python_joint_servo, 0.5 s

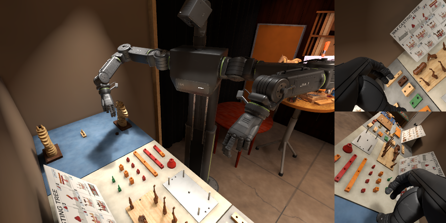R joints 73 101 -92 114 118 -47 -59, 360 -391 273, 0 0 -100, 56 83 0, 34, tips 13 16 104, 20 64 105, 5 62 105, -8 34 55, -18 33 50. L joints 124 75 -118 113 90 -56 17, 503 300 421, 0 0 -100, -92 39 0, 53, tips 12 -7 105, 20 -72 105, 5 -72 105, -8 -33 55, -18 -33 50. Torso joints 928. Base. Camera 947 326 789, -74 -44 -51, -50 87 -2
right.servo_j([1.269, 1.764, -1.609, 1.995, 2.066, -0.821, -1.038])
right.gripper.move(0.034)
right.move_thumb(0.013, 0.016, 0.104)
right.move_index(0.020, 0.064, 0.105)
right.move_middle(0.005, 0.062, 0.105)
right.move_ring(-0.008, 0.034, 0.055)
right.move_little(-0.018, 0.033, 0.050)
left.servo_j([2.159, 1.304, -2.052, 1.977, 1.567, -0.970, 0.290])
left.gripper.move(0.053)
left.move_thumb(0.012, -0.007, 0.105)
left.move_index(0.020, -0.072, 0.105)
left.move_middle(0.005, -0.072, 0.105)
left.move_ring(-0.008, -0.033, 0.055)
left.move_little(-0.018, -0.033, 0.050)
torso.move(0.928)
base.move(0.000, 0.000, 0.000)

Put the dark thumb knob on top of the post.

right.servo_j([1.100, 1.522, -1.890, 1.430, 2.417, -1.069, -2.225])
right.gripper.move(0.035)
right.move_index(0.020, 0.063, 0.105)
right.move_middle(0.005, 0.063, 0.105)
right.move_little(-0.017, 0.033, 0.050)
left.move_thumb(0.012, -0.006, 0.105)
left.move_ring(-0.008, -0.034, 0.056)
left.move_little(-0.018, -0.033, 0.049)
